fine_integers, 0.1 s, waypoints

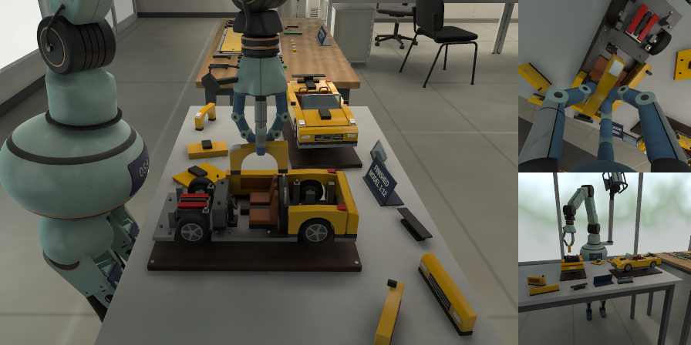R 380 -258 223, 1 -6 -100, -2 100 -6, 15, tips 0 -22 147, 9 8 143, -8 9 144. Base. Camera 390 -942 550, -2 87 -49, 100 2 0
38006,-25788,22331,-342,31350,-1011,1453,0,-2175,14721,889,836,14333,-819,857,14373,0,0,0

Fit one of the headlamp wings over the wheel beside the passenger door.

30468,-20355,21971,-488,31398,-84,0,0,-64,13758,868,-615,13935,-684,-779,13787,0,4,1
